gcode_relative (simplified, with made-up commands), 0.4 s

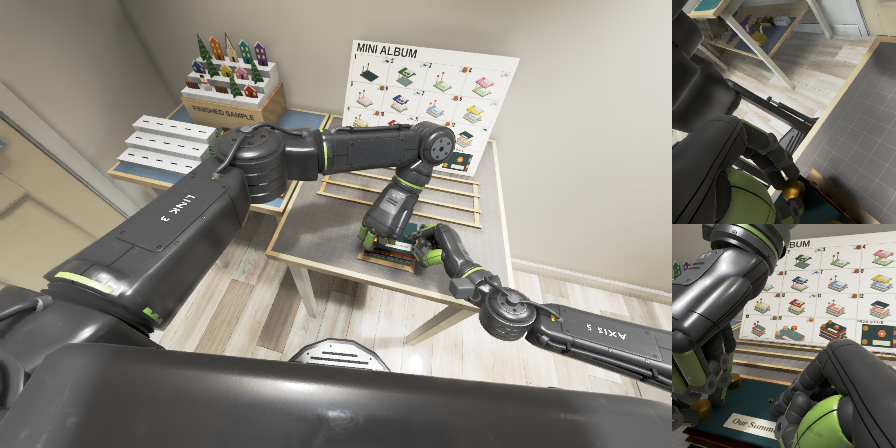R 378 -135 63, 38 65 -66, 91 -17 37, 0, tips 21 44 80, 17 50 125, 6 44 74, -10 40 66, -22 39 60. L 377 -57 72, 0 0 -100, 83 -56 0, 14, tips 14 -32 124, 24 -62 125, 6 -61 124, -11 -43 56, -22 -42 51. Base. Head 5 57. Camera 91 3 547, 55 5 -83, 9 -100 0

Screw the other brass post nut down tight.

T1 G91 G1 X0.0 Y0.3 Z0.1
T2 G91 G1 X0.3 Y-0.4 Z0.4 A-0.4 B0.1 C8.1 S18.4
T2 M100 (thumb) -1.1 8.8 1.2
T2 M100 (index) 0.8 -6.9 1.3
T2 M100 (middle) 0.1 -5.8 1.1
